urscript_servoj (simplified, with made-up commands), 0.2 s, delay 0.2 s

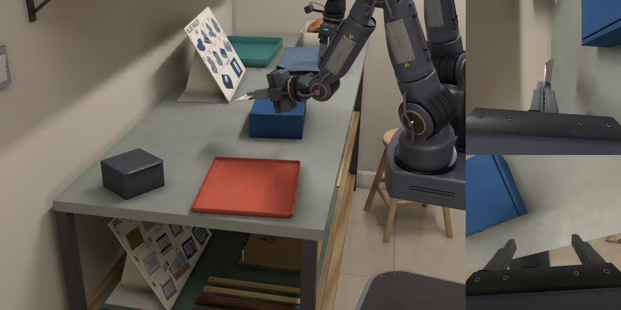R joints -67 34 -81 100 18 62 -18, 450 -214 1011, 14 1 -99, 0 -100 -1, 95. L joints -24 22 -28 132 -6 -46 -97, 539 192 997, 96 -10 -26, -26 3 -97, 0. Torso joints 465. Base. Camera -115 1710 1540, 39 -83 -40, -91 -42 -2
right: servoj([-1.1644, 0.5960, -1.4206, 1.7480, 0.3137, 1.0893, -0.3055])
right: rq_move(34)
left: servoj([-0.4265, 0.3903, -0.4829, 2.2995, -0.1116, -0.8088, -1.6938])
left: rq_move(255)
set_torso([0.465])
set_base([0.000, 0.000, 0.0000])

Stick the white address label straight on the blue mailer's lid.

left: servoj([-0.8556, 0.5269, -0.4447, 2.2734, 0.6184, -0.8461, -1.9735])
left: rq_move(254)
set_base([0.000, 0.000, -0.0003])
